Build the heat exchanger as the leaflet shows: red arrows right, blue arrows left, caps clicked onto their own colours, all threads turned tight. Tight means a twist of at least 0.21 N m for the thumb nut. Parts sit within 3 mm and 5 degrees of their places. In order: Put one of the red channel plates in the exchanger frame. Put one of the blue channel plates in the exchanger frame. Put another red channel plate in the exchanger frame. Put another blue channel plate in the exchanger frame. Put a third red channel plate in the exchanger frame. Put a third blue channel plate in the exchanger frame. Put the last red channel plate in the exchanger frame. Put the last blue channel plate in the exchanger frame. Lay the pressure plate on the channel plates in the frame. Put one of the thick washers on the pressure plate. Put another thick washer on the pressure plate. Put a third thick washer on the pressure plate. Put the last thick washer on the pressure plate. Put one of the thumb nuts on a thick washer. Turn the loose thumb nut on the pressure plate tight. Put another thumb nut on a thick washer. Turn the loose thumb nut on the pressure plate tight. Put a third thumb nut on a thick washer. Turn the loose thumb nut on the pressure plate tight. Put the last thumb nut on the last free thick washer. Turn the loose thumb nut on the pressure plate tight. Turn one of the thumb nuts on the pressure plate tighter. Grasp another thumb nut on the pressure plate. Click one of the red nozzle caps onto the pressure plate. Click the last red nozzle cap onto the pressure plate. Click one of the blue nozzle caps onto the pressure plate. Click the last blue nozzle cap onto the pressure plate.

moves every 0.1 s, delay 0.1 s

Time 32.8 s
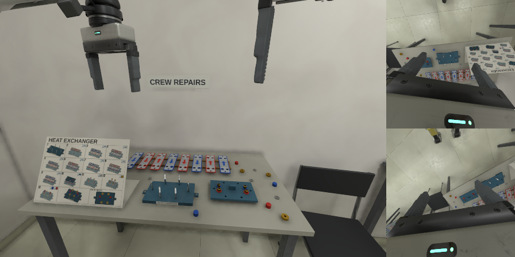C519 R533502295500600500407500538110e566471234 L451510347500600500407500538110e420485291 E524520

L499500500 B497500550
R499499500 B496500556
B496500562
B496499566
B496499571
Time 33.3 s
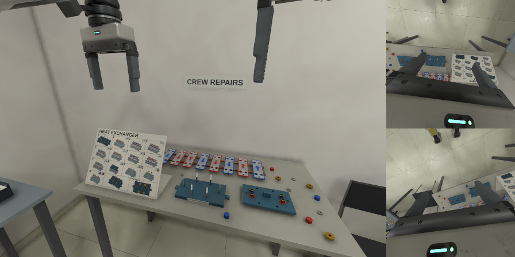C520 R531504295500600500407500538110e564473234 L449512347500600500407500538110e419488292 E524520

L500500499 B496500575
L499500499 B495500578
R499500500 B495500581
B495500583
B495499584
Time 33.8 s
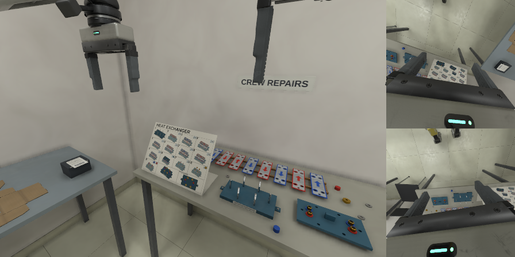C520 R531505296500600500407500538110e564474234 L448512348500600500407500538110e419488294 E524520

B495499584
B495500585
B495500584
B495500583
R500500500 B495499581
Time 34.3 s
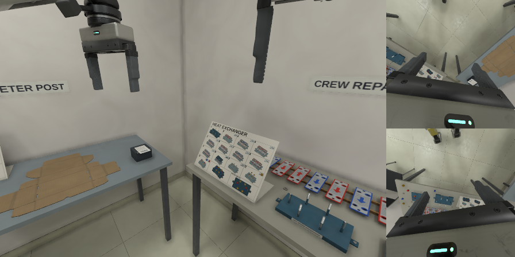C519 R530503296500600500408500538110e563471234 L448510348500600500408500538110e419486294 E524520

B495499578
B496500574
B496500570
B496500566
B496500561
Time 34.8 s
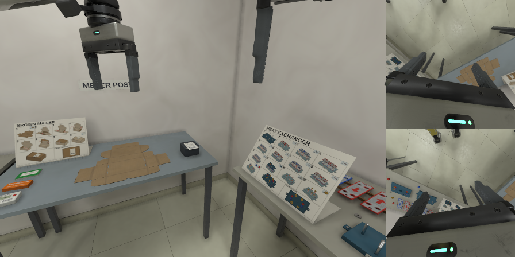C519 R532504295500600500408500539110e564473233 L450511348500600500408500539110e420487293 E524520

B497500556
B497500550
R501500500 L501500501 B497500543
B498500536
B498500529
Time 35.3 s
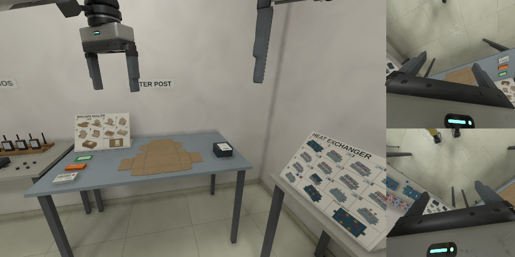C520 R533506295500600500408500540110e564475234 L452514349500600500408500540110e420489294 E524520

B499500522
L501500500 B499500514
R501500500 B500500507
B503500502
L501500500 B512500500
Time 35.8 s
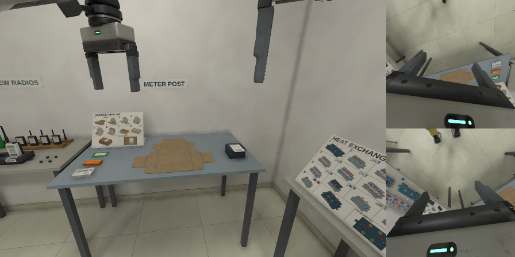C519 R536504293500600500409500541110e566472232 L455511348500600500409500541110e422487292 E524520

B523500500
B535500500
B544500500
B552500500
B559500500
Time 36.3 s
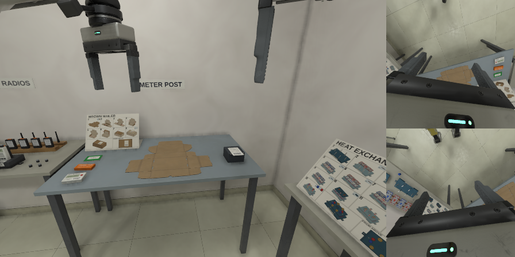C520 R536504297500600500408500540110e566473234 L456512352500600500408500540110e421487293 E524520

B564500500
B566500500
B567500500
B566500500
B564500500
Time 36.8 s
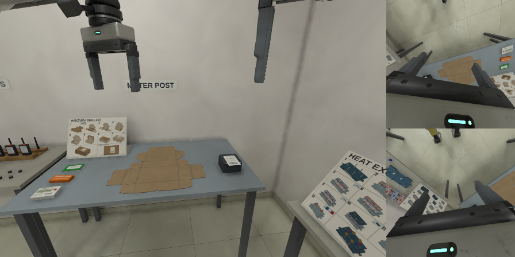C519 R534503299500600500409500541110e563472234 L454511354500600500409500541110e419486294 E524520

B559500500
B552500501
B544500501
B535500500
B525500500
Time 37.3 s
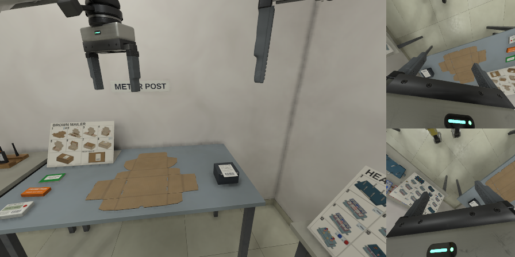C519 R535503295500600500409500541110e564471232 L455510350500600500409500541110e420486292 E524520

B514500500
B506500498
B506500490
B514499478
L502501503 B525499465
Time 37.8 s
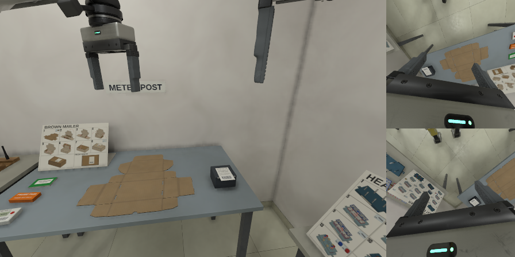C519 R535504295500600500409500541110e565473234 L455511350500600500409500541110e421487294 E524520

R503502503 L504501504 B534499454
R502501502 B541498444
L501500500 B546497436
B551497430
R502500500 L502500501 B554497425
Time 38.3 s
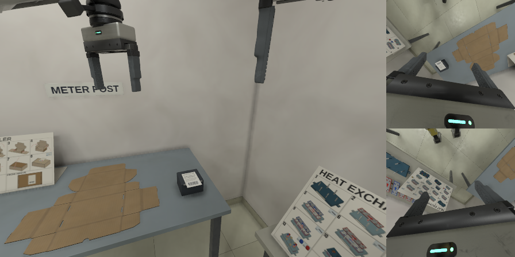C519 R537502294500600500410500544110e564471231 L459509351500600500410500544110e420485292 E524520

B556496422
L501500500 B556496422
B554496424
B552496427
B548496432
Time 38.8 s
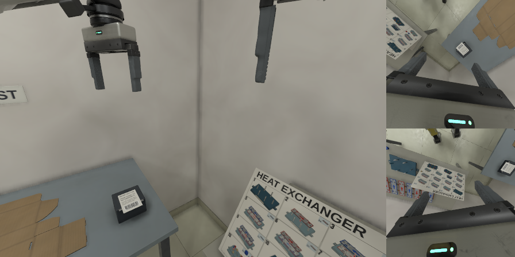C520 R540502297500600500410500543110e567471234 L461510354500600500410500543110e423485294 E524520

B543497440
R500500499 B536498449
B528499460
L498499498 B520500471
B512500484
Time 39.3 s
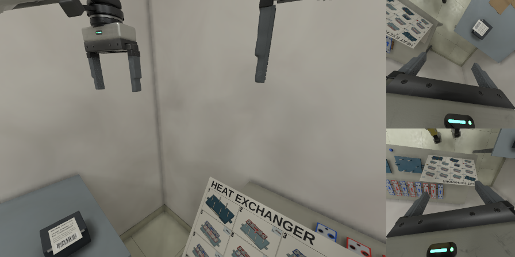C519 R535504293499600500409500541110e564472232 L455511348500600500409500541110e420486290 E524520

R498500499 L497500498
hold
hold
hold
hold
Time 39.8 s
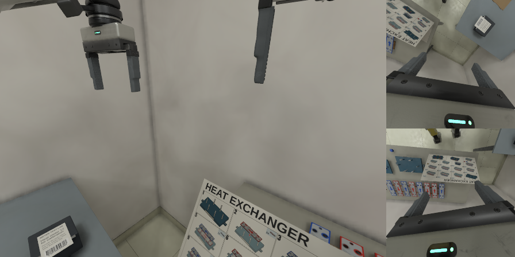C519 R535502293500600500409500541110e566471232 L454510348500600500409500541110e421485292 E524520

hold
hold
hold
E488507
E463520
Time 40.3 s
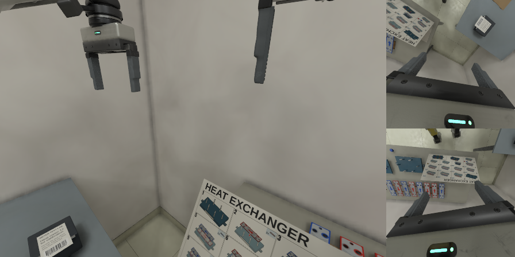C519 R535502293500600500409500541110e565471232 L454510348500600500409500541110e421485292 E524520

E429538
E396556
E372569
E359576
E361576
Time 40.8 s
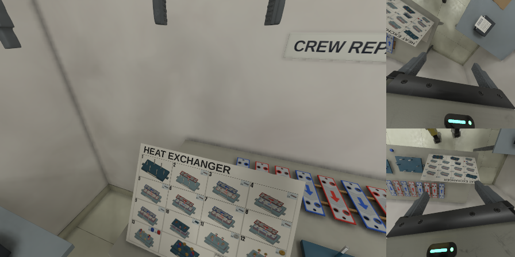C531 R507496304500600500400500504110e558464258 L412503325500600500400500504110e401479260 E498534

E375568
E402553
E437534
hold
hold
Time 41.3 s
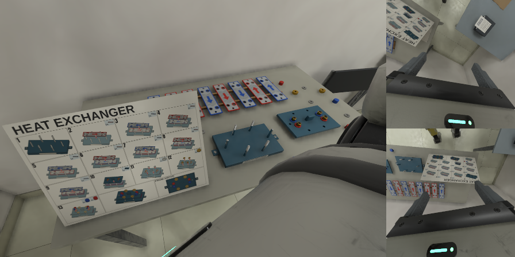C550 R462492296500600500416500445110e530461288 L372499258500600500416500445110e401475199 E465551

hold
hold
hold
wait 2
B502500493
B507500478
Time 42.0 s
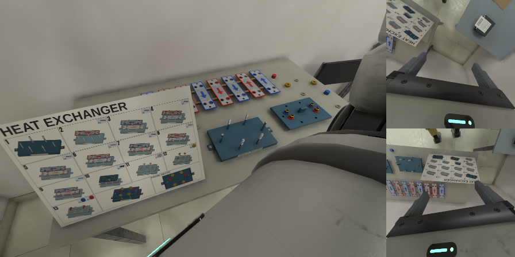C553 R457489296500600500419500442110e525457292 L369496254500600500419500442110e401472197 E464552

L500500502 B514499460
R500501503 B519499445
B522499437
R501500501 B522499436
L501500500 B520499442
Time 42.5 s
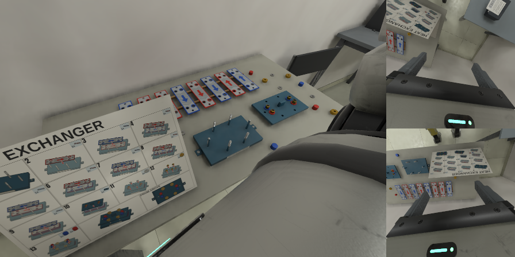C552 R461491296500600500418500443110e528460290 L373498256500600500418500443110e405474194 E464552

B516499453
B511500468
L500499498
R499499497 L499499496
hold
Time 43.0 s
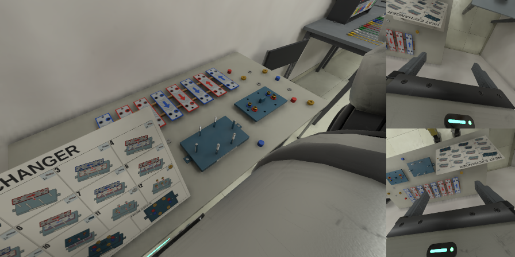C552 R459493292500600500419499441110e527462288 L371500250500600500419500441110e403476192 E464552

hold
R500501502
hold
hold
hold
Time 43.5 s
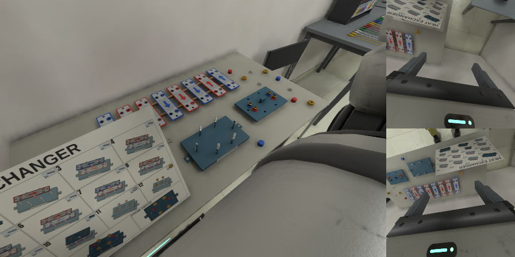C552 R459493292500600500419500441110e527462288 L371500250500600500419500441110e403476193 E464552

R499506503500504500464e500502506
R498513507500510500500e500504511
R496525513499518499500e500507517
R494536518498526499500e500508520
R492546523498534500500e499511524
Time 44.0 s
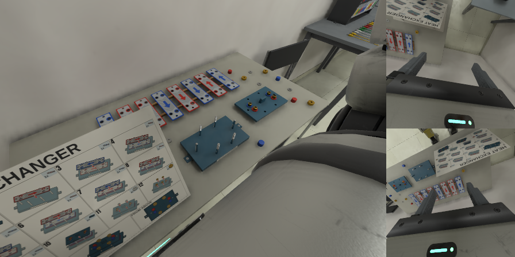C552 R457501296501600499409500458074e527463293 L371500250500600500419500441110e403476193 E464552

R491551526498539500500e498513524
R490554527498540500500e496516525
R490554527498540500500e494516522
R490553527498540501500e494517522
R490553527498540501500e493520523
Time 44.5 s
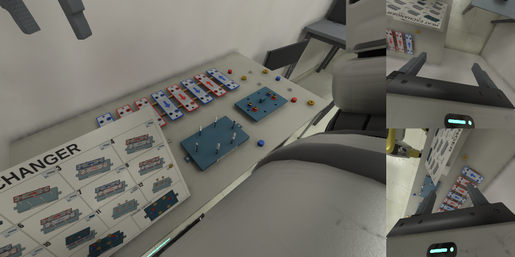C552 R452529310499600495404500528074e525471305 L371500250500600500419500441110e403476193 E464552

R489554527498540501500e492524525
R489554527499541502500e493529528
R489553527499541502500e494531527
R490553528499540502500e493532523
R490553529499540502500e492533520
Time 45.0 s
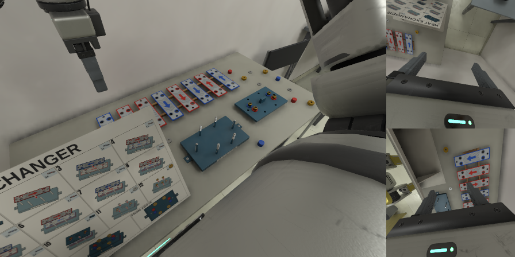C552 R446558324493600495449500586074e521485319 L371500250500600500419500441110e403476193 E464552

R489554528500540503500e491535518
R489554528500540503500e490537516
R490553529500541503500e489539514
R490553529501541502500e486540510
R490553528501540502500e484541506
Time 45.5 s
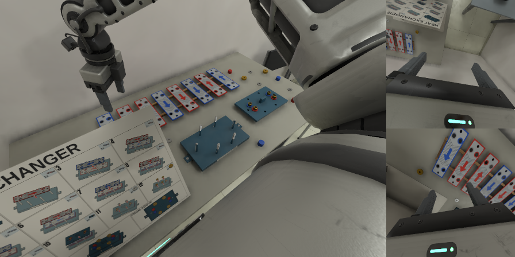C552 R441587340487599502521501598074e515504328 L371500250500600500419500441110e403476193 E464552

R490552528502539502500e482545503
R491550527502537502500e481542498
R493544522502531502500e482534494
R494535516502523501500e485529493
R497522509501513501500e493522496
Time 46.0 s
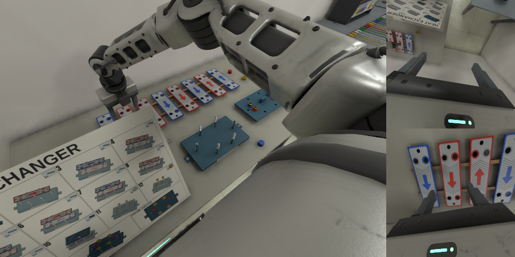C552 R437613353489599512575500566074e506526329 L371500250500600500419500441110e403476193 E464552

R499511504501505500500e498512498
R499504502501502500500e499506499
Re499502499
R500501500
hold
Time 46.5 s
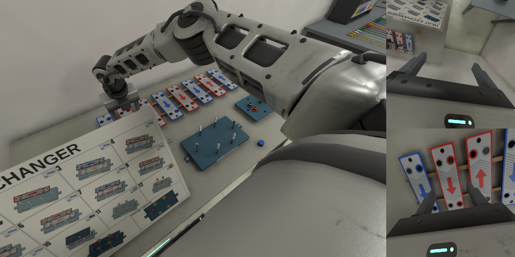C552 R436618355490598514581500559074e504534327 L371500250500600500419500441110e403476193 E464552

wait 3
R500503500
R500506500
R500512499
R499515499
R499516500
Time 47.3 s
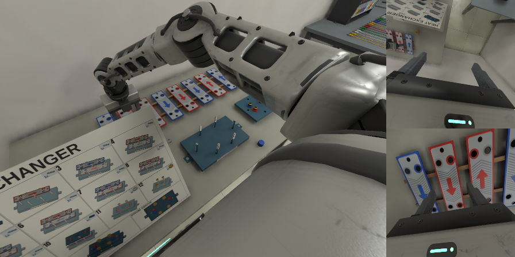C552 R436621355490598514581500559074e503535327 L371500250500600500419500441110e403476193 E464552

R500513501
R500509500
R500504500
R500502500
hold
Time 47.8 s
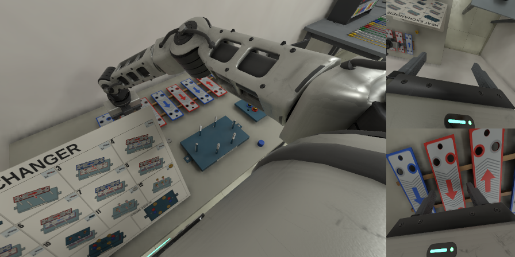C552 R436627355490598514581500559074e502540325 L371500250500600500419500441110e403476193 E464552

R500500500499500500500
R500500500499500500460
R500500500500500500460
R500500500500500500460
R500500500500500500490
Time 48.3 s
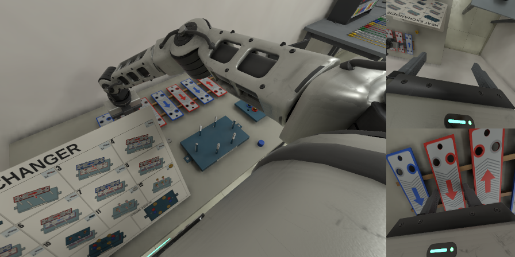C552 R436627355490599514581500559057e502540325 L371500250500600500419500441110e403476193 E464552

R500500500500500500490
R500500500500500500490
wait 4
R501495499500499500500
R503489499500498500500
R509477498500493500500
R517467496500487500500
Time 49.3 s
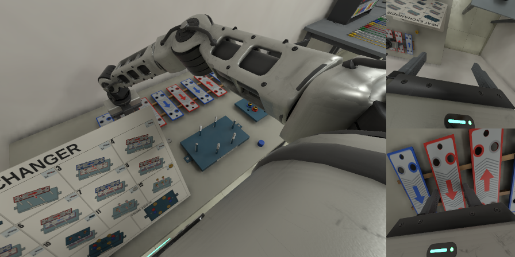C552 R436625354490599514580500560057e503538326 L371500250500600500419500441110e403476193 E464552

R527461493500480500500
R537461490500474500500
R546468488499471500500
R552478485499470500500
R558489484499469499500
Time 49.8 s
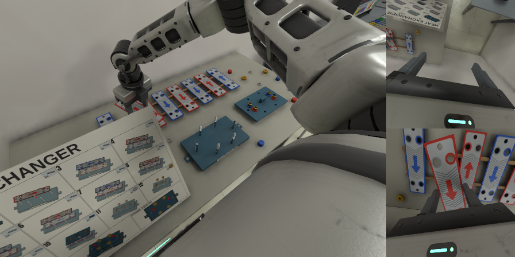C552 R453607350485598509551500586057e525521336 L371500250500600500419500441110e403476193 E464552

R562496483500469499500
R563500483500469500500e566507498
R563501482499469500500e568511492
R564501483499469499500e569516485
R565501483500470499500
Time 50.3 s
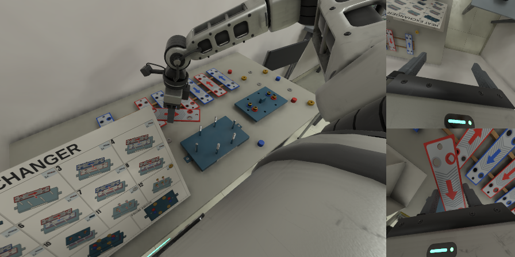C552 R484604341482598499497500600057e560520336 L371500250500600500419500441110e403476193 E464552

R563502483500470499500
R558503485500472499500
R548505488499477499500
R536508491499483499500
R520508495500490499500
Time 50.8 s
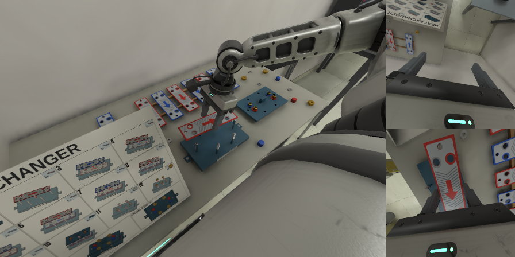C552 R515604333485598491449500586057e590528322 L371500250500600500419500441110e403476193 E464552

R508506498
R503503500500499500500
hold
R500501500
hold
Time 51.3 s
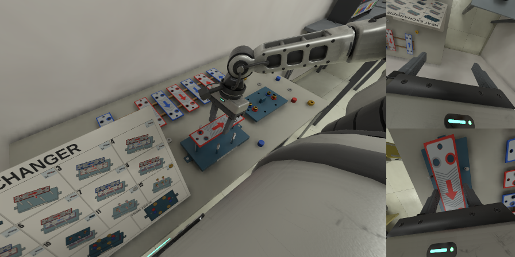C552 R521607332486598490441500581057e594530319 L371500250500600500419500441110e403476193 E464552

R500500500
hold
hold
hold
R500501500
R500503500
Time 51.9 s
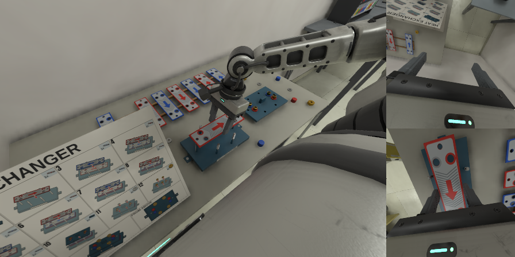C552 R521607332486598490441500581057e594530319 L371500250500600500419500441110e403476193 E464552

R500505500
R501507500
R501509499
R500510499
R500512500e497506502 Le500500500
